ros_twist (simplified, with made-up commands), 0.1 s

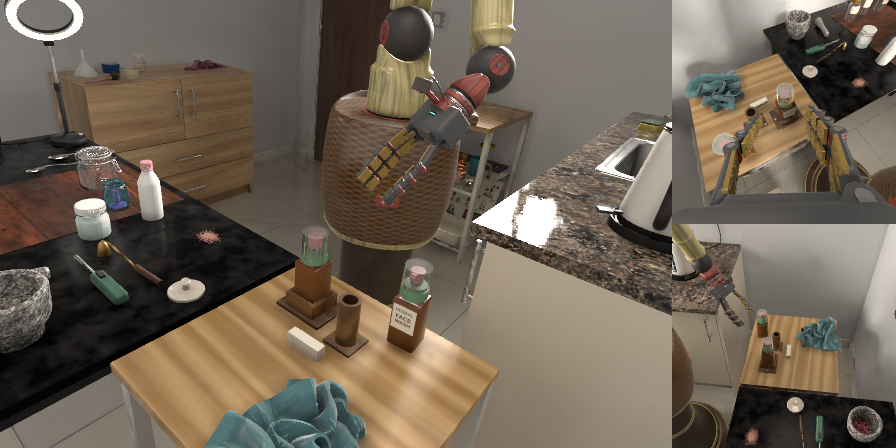R 471 -30 250, 33 -60 -72, -88 -48 0, 71. Base. Camera 1220 -60 553, -89 -5 -46, -10 99 8

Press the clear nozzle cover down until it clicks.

finished: true
